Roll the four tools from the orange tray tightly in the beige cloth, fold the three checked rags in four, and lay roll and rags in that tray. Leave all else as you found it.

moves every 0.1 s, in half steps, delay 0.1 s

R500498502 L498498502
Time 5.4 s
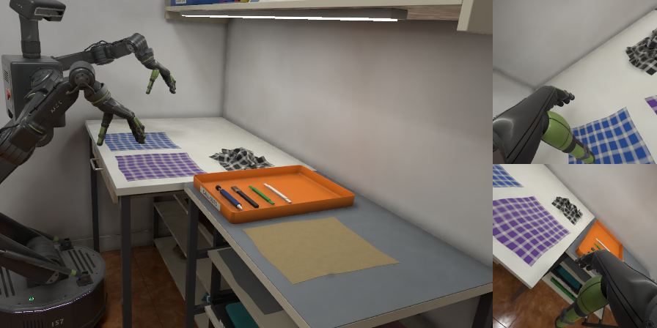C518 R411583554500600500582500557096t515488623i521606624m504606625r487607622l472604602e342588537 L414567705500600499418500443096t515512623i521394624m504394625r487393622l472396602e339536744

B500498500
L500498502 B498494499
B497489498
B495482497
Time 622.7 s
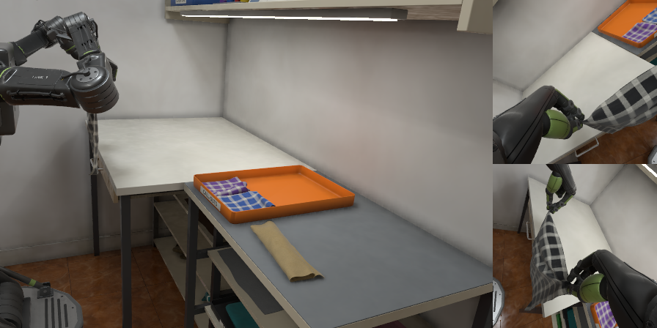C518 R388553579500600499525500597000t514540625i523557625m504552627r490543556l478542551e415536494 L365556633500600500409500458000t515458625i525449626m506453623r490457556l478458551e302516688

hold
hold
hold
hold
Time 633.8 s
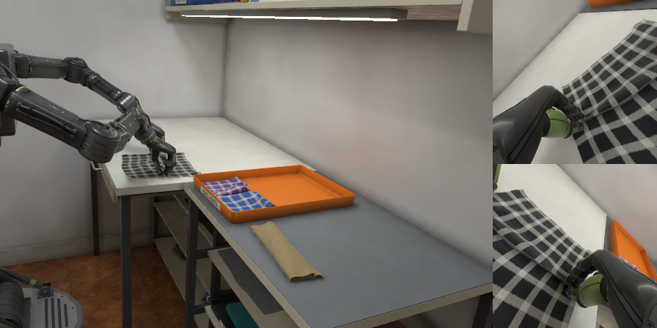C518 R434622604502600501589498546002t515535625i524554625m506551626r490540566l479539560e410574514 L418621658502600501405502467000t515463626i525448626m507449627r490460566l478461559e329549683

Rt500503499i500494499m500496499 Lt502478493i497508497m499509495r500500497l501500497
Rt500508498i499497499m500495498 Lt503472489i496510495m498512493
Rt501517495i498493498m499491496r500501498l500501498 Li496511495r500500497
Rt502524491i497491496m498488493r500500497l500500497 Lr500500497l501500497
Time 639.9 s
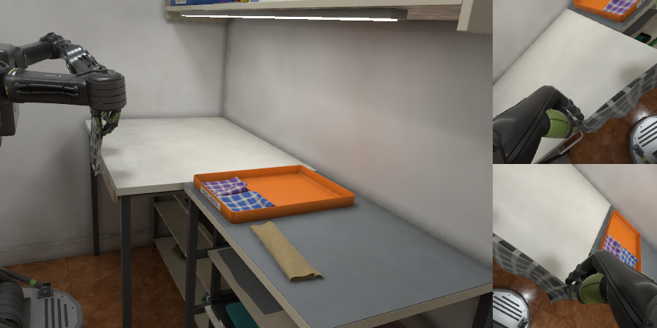C518 R389584581482598491586520547000t515540625i524550626m504548626r490543556l478542551e417539508 L368583633481598491408479467000t514460625i523448626m502451625r490457556l478459551e306528690

hold
hold
hold
hold
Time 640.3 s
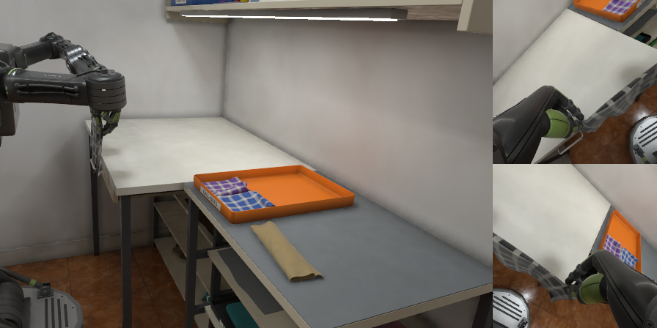C518 R389584581482598491586520547000t515540625i524550626m504548626r490543556l478542551e417539508 L368583633481598491408479467000t514460625i523448626m502451625r490457556l478459551e306528690

hold
hold
hold
hold
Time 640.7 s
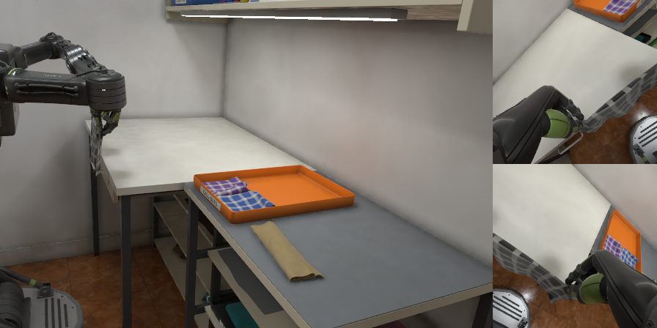C518 R389584581482598491586520547000t515540625i524550626m504548626r490543556l478542551e417539508 L368583633481598491408479467000t514460625i523448626m502451625r490457556l478459551e306528690

hold
hold
hold
hold
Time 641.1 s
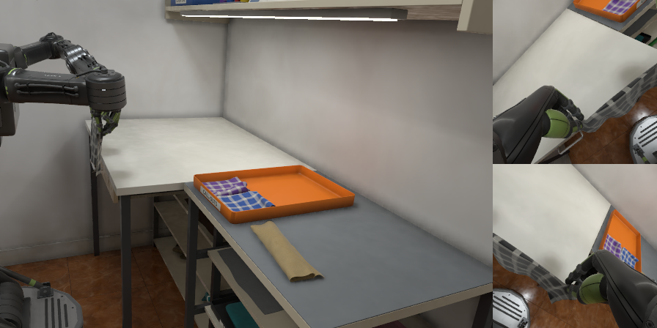C518 R389584581482598491586520547000t515540625i524550626m504548626r490543556l478542551e417539508 L368583633481598491408479467000t514460625i523448626m502451625r490457556l478459551e306528690

R498500498
R498510498 L498508500
R500522498 L498522500
R504542501 L502542498
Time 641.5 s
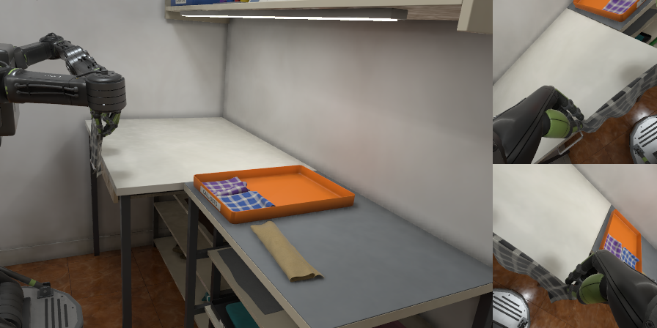C518 R389585581482598491586520547000t515540625i524550626m504548626r490543556l478542551e417540508 L368584633481598491408479467000t514460625i523448626m502451625r490457556l478459551e306528690

R510558502498500500500 L508558502
R519568506498500502500 L519566508500500502500e514526501
R530566511 L530566513500500502500e524524495
R542560515499500504500 L541560517499500504500e525524497
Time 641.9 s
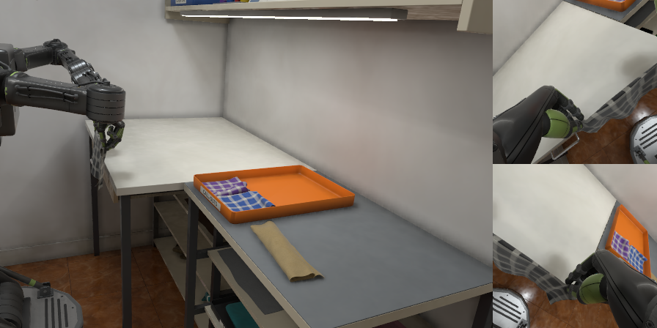C518 R393600583480598490586522546000t515540624i524550626m504548626r490543556l478542551e417549507 L372599635480597490408478467000t514460625i523448626m502451625r490457556l478459551e310535690

R551554521499500506500 L549554521499500504500e530522494
R560544525497500505500 L558544527497500503500
R564538526497500505500 L561538530497500505500
R567532529499500506500 L565532530497500505500
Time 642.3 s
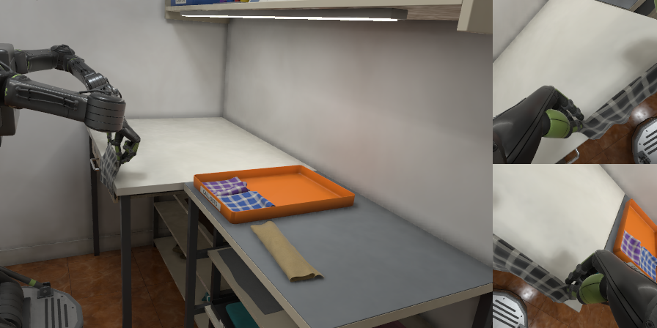C518 R404609588476596488585526546000t515540624i524550626m504548626r490543556l478542551e416552507 L382609640476597489409474467000t514460625i523448626m502451625r490457556l478459551e315538689

R567528529499500506500 L567530531497500505500
R569522529497500505500e500504527 L569526531496500507500
R571518532497500505500e500500537 L571520532498500508500
R573514532496500507500e499500541 L571514532498500508500
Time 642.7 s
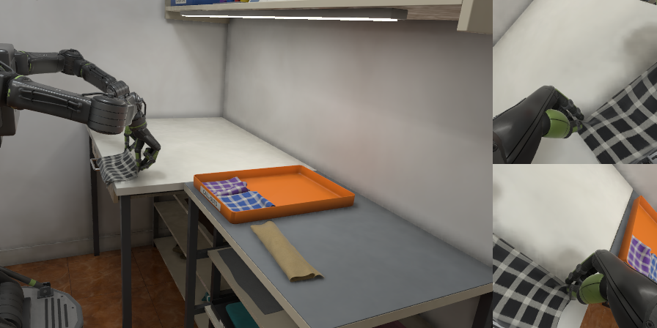C518 R418616595471595486583532545000t515540624i524550626m504548626r490543556l478542551e416555512 L397615646471595486411468468000t514460625i523448626m502451626r490457555l478459551e324541685

R573510532496500507500e498500549 L570512534496500507500
R569508529498500508500 L569510531497500505500
R563506528499500506500 L563508530499500506500
R547504520499500504500 L546506522499500504500
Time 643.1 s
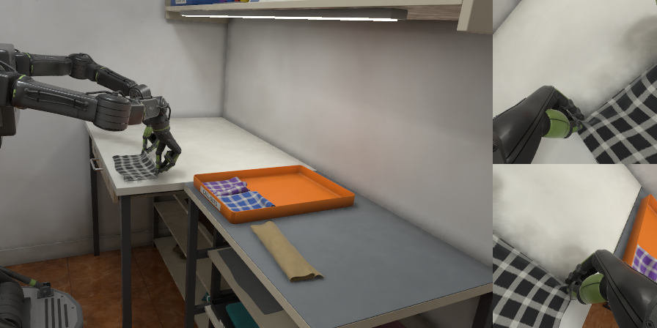C518 R433619602465592483581539545000t515541624i524551626m504548626r490543556l478542551e415555522 L412618653465592484413462469000t514460625i523448626m502451626r490457556l478459551e336544679

R530500513500500502500 L528504514500498502500
R513498505 L511500506
R502496500500502500500 L502496500500500500500
hold
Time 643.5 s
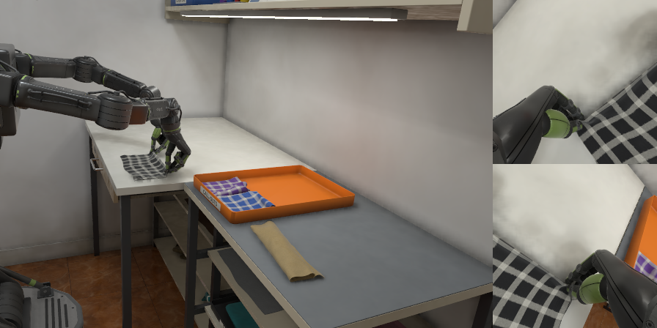C518 R439620605463591483580540544000t515541624i525551626m504548626r490543556l478542551e414556528 L418619656463591483414459469000t514460625i523448626m502451626r490457555l478459551e342546675

hold
Rt502520492
Rt501512495i498496498m502497496r499499502l500499501 L500498500t503486494i499504498m504503497r500501502l500501501
R500496498t500495499i500510501m502511499r500498506l501498505 Lt502504498i501488501m504491499r500502506l501501503
Rt499483500i501517500m502519500r500499506l501498506 Lt501517500i500483500m503480500r500501506l501502507
Rt498479500i500518499m501523500r500498508l501498507 Lt499520500i500484500m502480500r500502508l500501505
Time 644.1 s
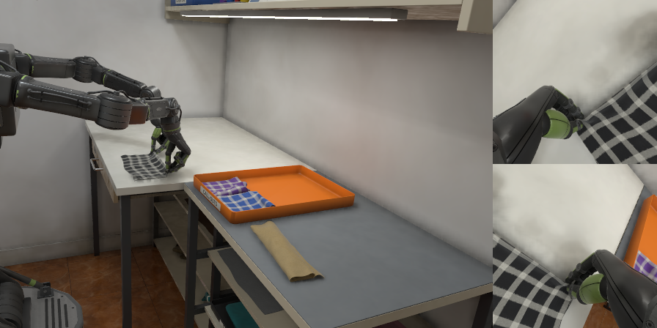C518 R439620605463591483580540544000t516541623i524555626m506553625r490541559l478540553e414556528 L418619656463591483414459469000t516459624i524443626m505446624r490458559l478460553e342547674

Rt499484501i499513499m500516500r500499505 Li499488499m501485501l500501503
Rt500493500m500507499 L498496498t500506499i500495499m501494500l500500502
Rt500499500l500500501 Lt500501500m500499500
Rm500499500r500500501 Lr500500501
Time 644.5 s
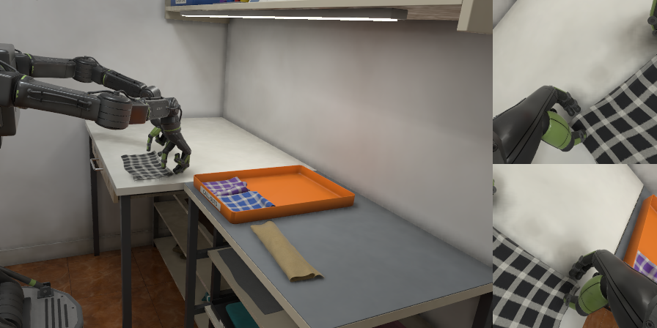C518 R439620605463591483580540544035t515522624i524571625m506572625r490540565l479539559e414556528 L418619656463591483414459469035t515478624i523429625m506428625r490460565l478461557e342546675

Ll500500502
hold
L500496500
R500494500 L502494500
R502492500 L502492500l501500500
R504492501 L502492500e507492495
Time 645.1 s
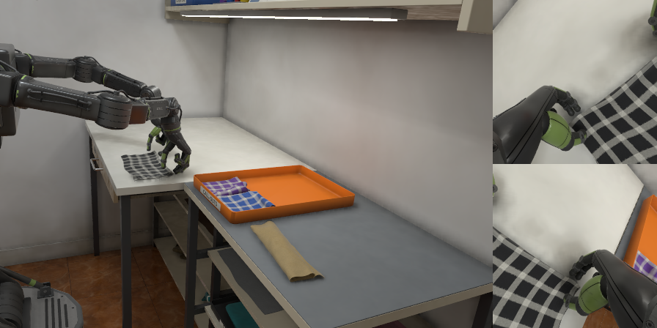C518 R440619605463591483580540544034t515522624i524571625m506571625r490540566l478539559e414555529 L418619656463591483414459469034t515478625i524429625m506429625r490460566l478461560e342546674

R504494501 L504494501
R504492501 L504494501
R504492501 L504492501
R504492501 L506490501
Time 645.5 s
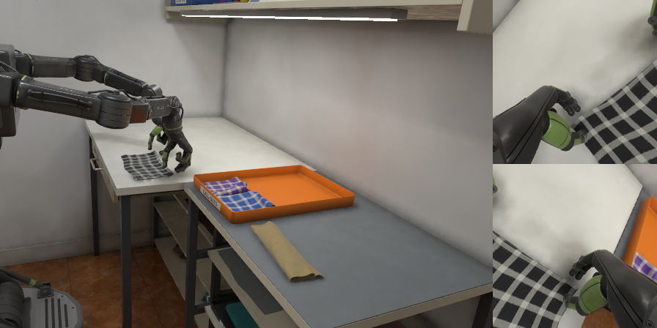C518 R441618606463591483580540544034t515522624i524571625m506571625r490540566l478539559e414555529 L419618657463591483414459469034t515478625i524429625m506429625r490460566l479461560e343545674

R506490501 L506490501
R508488502500500498500 L506488501500500498500
R507482504501500496500 L508482502503500497500
R507476504504500493500 L509476504504500493500
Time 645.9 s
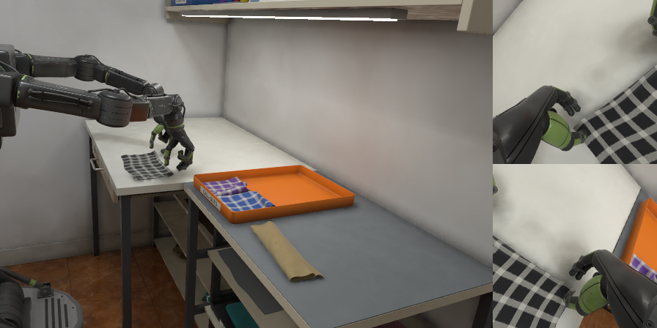C518 R442617606464592483580540544034t515522624i524571625m506571625r490540566l478539559e414554531 L421616658464591482414460469034t515478625i524429625m506429625r490460566l479461560e344545673

R507472504504498491500 L508472502504502491500
R506470501506496489500e504482489 L503470503504504489500
R498466498509492486500 L498466498505508485500
R491464494512486484500 L493462496506512481500
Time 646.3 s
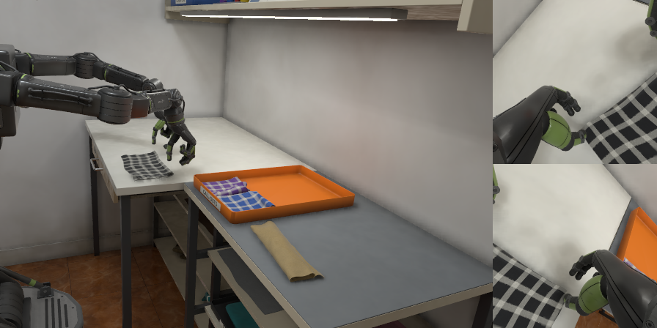C518 R444612608470594485582534546034t515522624i524571625m506571625r490540566l478539559e415551529 L423611659469594486411466470034t515478625i524429625m506429625r490460566l479461560e342542674

R481464492512482482500 L486464491505518478500
R475468493514478481500 L485466486505522477500
R469476493512474484500 L487476483502526480500
R464486494508470490500 L492484480501528484500
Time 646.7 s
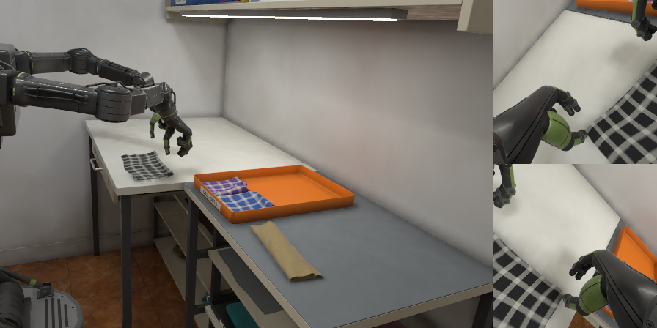C518 R442605607484598492579517559034t515522624i524571625m506571625r490540566l478539559e417549519 L421604658483598493404482480034t515478625i524429625m506429625r490460566l479461560e334539680

R462494498508466493500 L497494477500530490500
R460498497505464495500 L499496475502534492500
R457500499505464497500 L499498475502534492500e502506500
R455498499505464497500 L499498475500534492500e502502500
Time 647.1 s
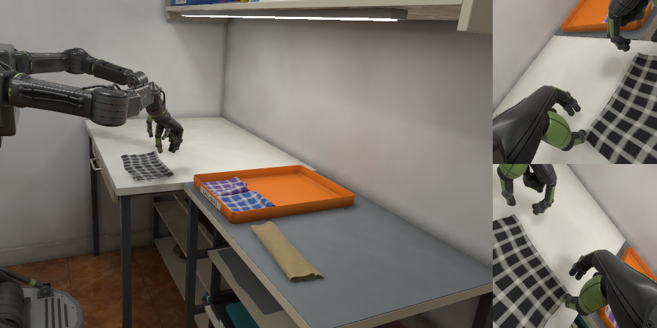C518 R434603606493600495563509577034t515522624i524571625m506571625r490540566l478539559e417550512 L421602653491600497400491502034t515478625i524429625m506429625r490460566l479461560e330540682

R455498499505464495500 L499498475499534494500e502508498
R457500499505464495500 L499496475499534494500e502512498
R457502499503464497500 L500498473499534494500
R457500499503466497500 L502500474502534492500
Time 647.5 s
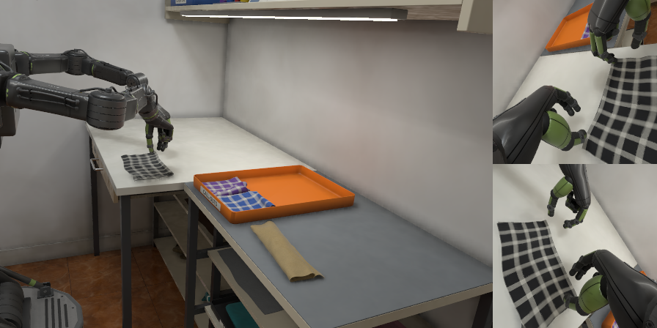C518 R425603606498600498540503591034t515522624i524571625m506571625r490540566l478539559e416551508 L421602648496600499404496528034t515478625i524429625m506429625r490460566l479461560e330541682

R458502505503464497500 L502502472501534494500
R459504510502464498500e501500506 L502504470498536498500
R460506516502464498500 L503504466498536498500
R459508518500464500500 L504508464500536500500
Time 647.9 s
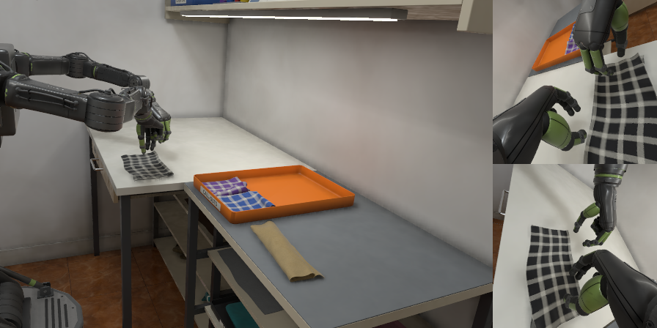C518 R416604608501600500512500599034t515522624i524571625m506571625r490540566l478539559e416552507 L423603642500600499416500554034t515478625i524429625m506429625r490460566l479461560e333546680

R459510520500464500500 L506508462500536500500
R461510520500464500500 L506508462500538500500
R461510520500464498500 L504510464500538500500
R461514520500464498500 L504512462500536500500
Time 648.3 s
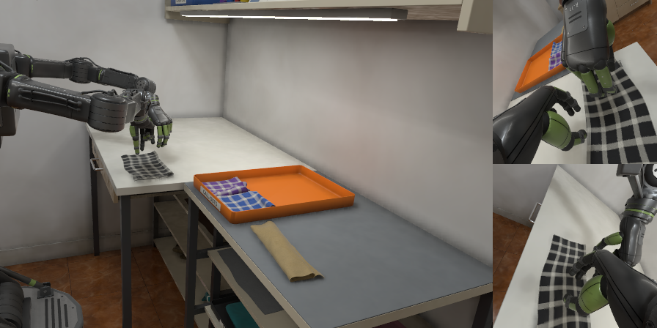C518 R407606612501600501484500599034t515522624i524571625m506571625r490540566l478539559e416554513 L424605634500600500434500575034t515478625i524429625m506429625r490460566l479461560e340550675

R462522523500466498500 L507520460498532498500e533514470
R466528525500468498500 L507528460498530498500e531520468
R475530519502476498500 L504528470498524498500
R485524513502486498500 L503522478498516500500
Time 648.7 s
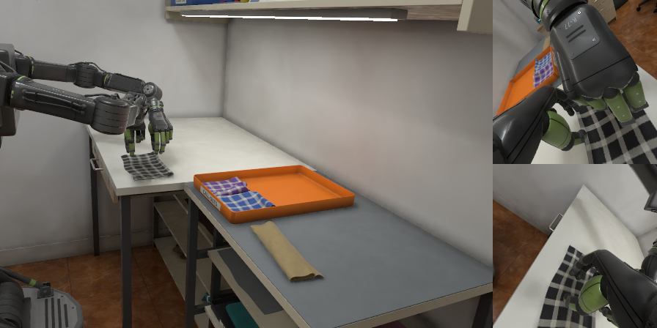C518 R401611617503600502463499593034t515522624i524571625m506571625r490540566l478539559e415557519 L425610627500600499451501587034t515478625i524429625m506429625r490460566l479461560e345553671

R492512507502494500500 L501510488
R496502501500498500500
L498498498
hold
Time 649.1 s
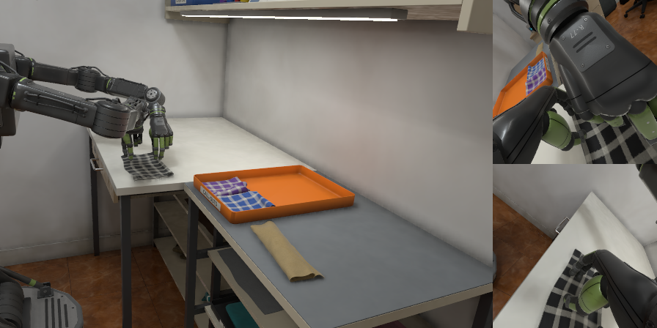C518 R399614619503600503457499590034t515522624i524571625m506571625r490540566l478539559e415560521 L426613624500600498458502591034t515478625i524429625m506429625r490460566l479461560e347556668

Lt499509500i497504501m498505501
Lt498515500i498504501m498504501
Lm498504501
Li500504501m499504501
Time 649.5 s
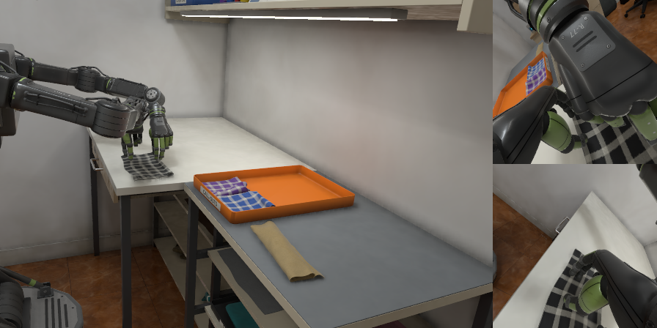C518 R399614619503600503457499590034t515522624i524571625m506571625r490540566l478539559e415560521 L426613624500600498458502591041t514487625i522432626m505432626r490460566l479461560e347556668

Li500504500m499504500
Li500504500m500505500
Li500505500m500506499
Li499505500m500506499
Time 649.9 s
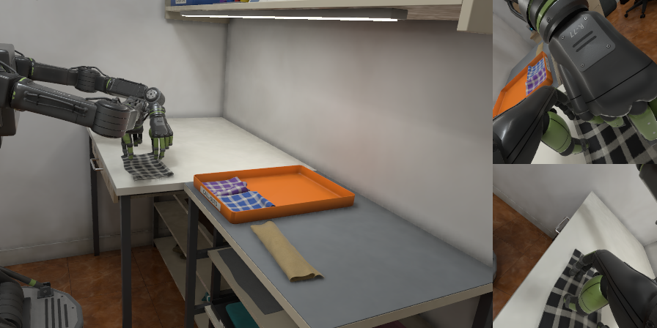C518 R399614619503600503457499590034t515522624i524571625m506571625r490540566l478539559e415560521 L426613624501600498458502591040t513492625i522437626m504438626r490460566l479461560e347556668

Li499505499m500505499
Li499505499
Li500503499
hold
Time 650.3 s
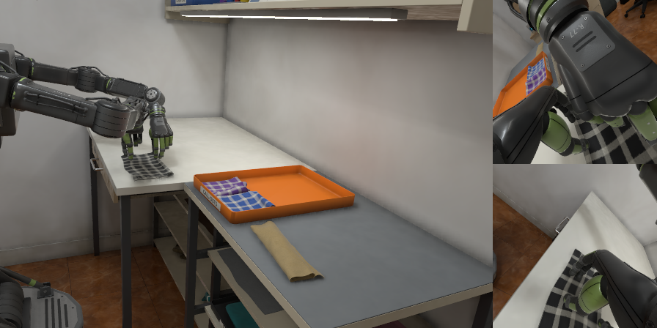C518 R399614619503600503457499590034t515522624i524571625m506571625r490540566l478539559e415560521 L426613624501600498458502591035t513493625i521442626m504443625r490460566l479461560e347556668

hold
Rt498485500i498496500m498496501
hold
Rm498496501
Ri500496501m499496501
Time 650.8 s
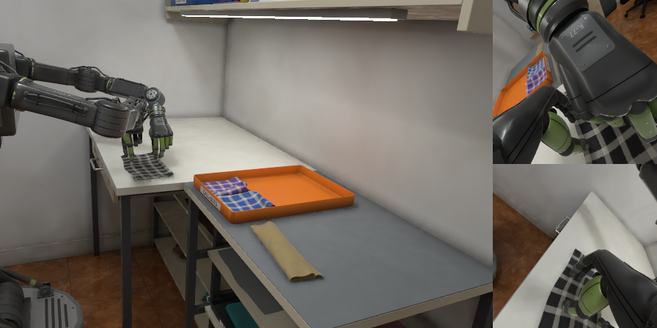C518 R399614619503600503457499590043t513510624i522568625m504568626r490540566l478539559e415560521 L426613624501600498458502591035t513493625i521443625m504443625r490460566l479461560e347556668

Ri500496500m499495500
Ri500496500m500495500
Ri500496500m500494499
Ri500496500m501494499
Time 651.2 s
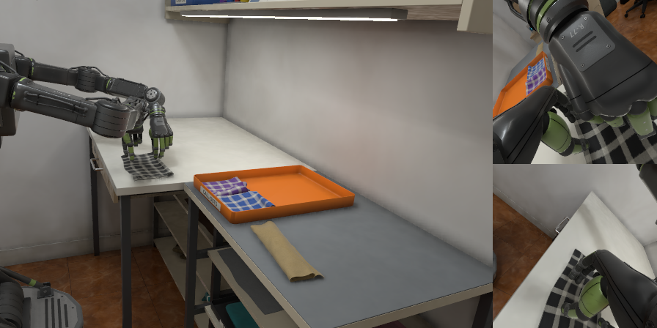C518 R399614619503600503457499590041t513507624i522564626m504563627r490540566l478539559e415560521 L426613624501600498458502591035t513493625i521443625m504443625r490460566l479461560e347556668

Ri499496500
Ri499496500m500497499
Ri499496499
Ri500497500
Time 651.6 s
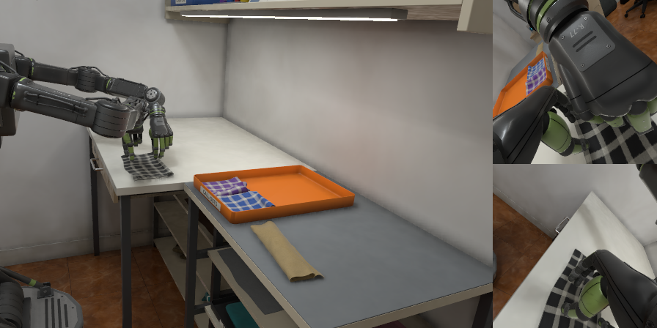C518 R399614619503600503457499590035t513507624i521558626m504557625r490540566l478539559e415560521 L426613624501600498458502591035t513493625i521443625m504443625r490460566l479461560e347556668

R498500500
R498506500 L500504500
R498514500 L500514500
R498522500 L502522498
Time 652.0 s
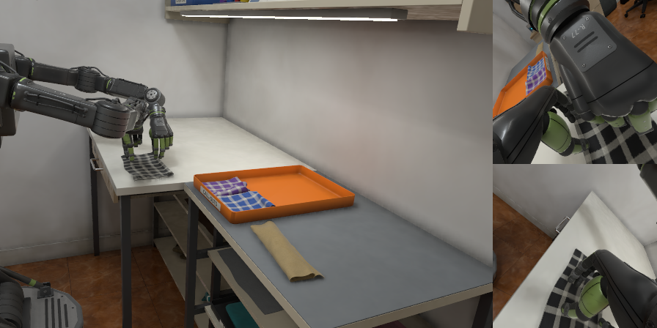C518 R399615619503600503457499590035t513507624i521557626m504557625r490540566l478539559e414560521 L426614624500600498458502591035t513493625i521443625m504443625r490460566l479461560e347556668

R498526500 L504526499
R498524500 L502522498
R498518500 L500518500
R498512498 L498512500
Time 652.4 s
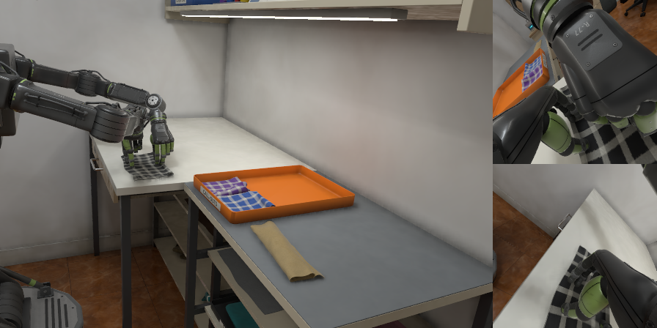C518 R399621619503600503457499590035t513507624i521557626m504557625r490540566l478539559e413563522 L427620624500600498457502590035t513493625i521443625m504443625r490460566l479461560e348560666

R498508498e500500502 L498508498
R500506498 L498506498
R500508498 L498506500
Ri500501500
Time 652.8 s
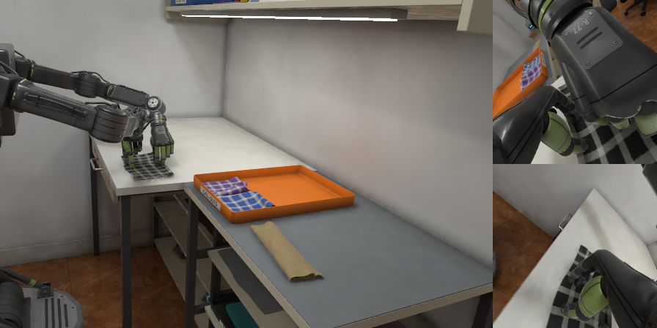C518 R399622620503600504457498590034t513507624i521556625m504557625r490540566l478539559e413563522 L427621624501600498457502590034t513493625i521443625m504444625r490460566l479461560e348561665

hold
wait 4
Rt502513501
hold
Rt502513500
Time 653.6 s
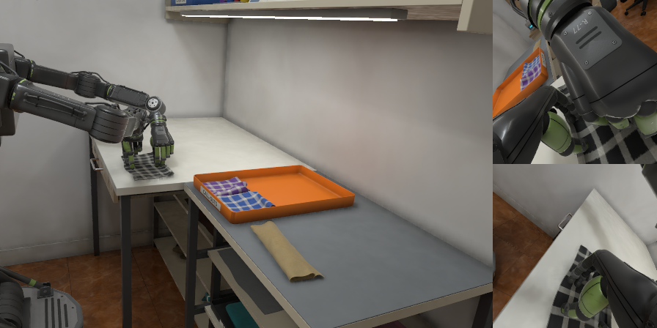C518 R399622620503600504457498590033t513509624i521555625m504557625r490540566l478539559e413563522 L427621624501600498457502590034t513493625i521443625m504444625r490460566l479461560e348561665

Rt502513500
Rt502513500
Rt502512500
R497508497
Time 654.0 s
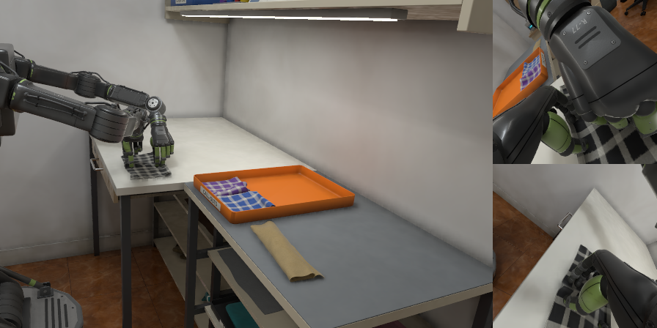C518 R399622619503600503457498590019t514522625i521556625m504557625r490540566l478539559e413563522 L427621624501600498457502590034t513493625i521443625m504444625r490460566l479461560e348561665

hold
hold
hold
Lt502488500
Lt501485500
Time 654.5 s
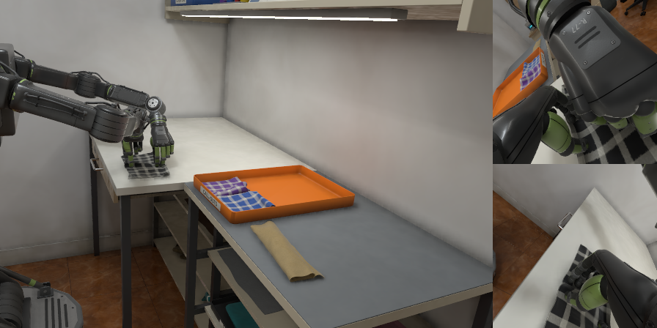C518 R399622619503600503457499590014t514528625i521556625m504557625r490540566l478539559e413563522 L427621624501600498458502590034t513493625i521443625m504444625r490460566l479461560e348561665

Lt501486500
Lt501488500
Lt502489500
Lt502490499
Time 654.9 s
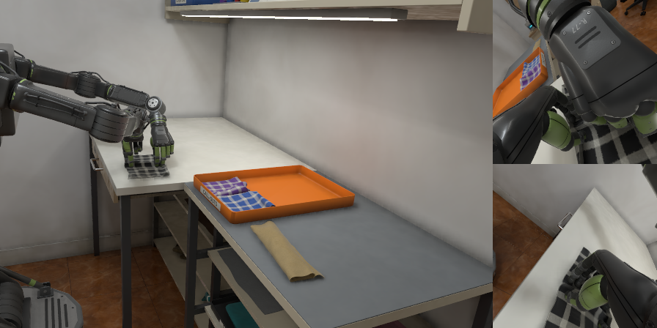C518 R399622619503600503457499590013t514528625i521556625m504557625r490540566l478539559e413563522 L427621624501600498457502590019t514477625i521443625m504444625r490460566l479461560e348561665

hold
Lt501496500
hold
hold
